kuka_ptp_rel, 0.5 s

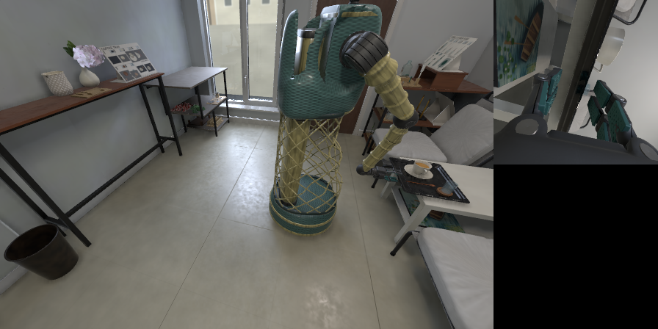R joints 52 -12 10 59 17 99 78, 634 -44 462, 97 -23 -6, 5 -1 100, 56. Torso joints 736. Base. Camera -375 -1203 1409, -7 80 -60, 100 6 -3

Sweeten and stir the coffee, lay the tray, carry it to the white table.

PTP_REL {A1 0.39, A2 -0.49, A3 0.98, A4 3.91, A5 0.28, A6 2.22, A7 0.27}
GRIP(18.2)
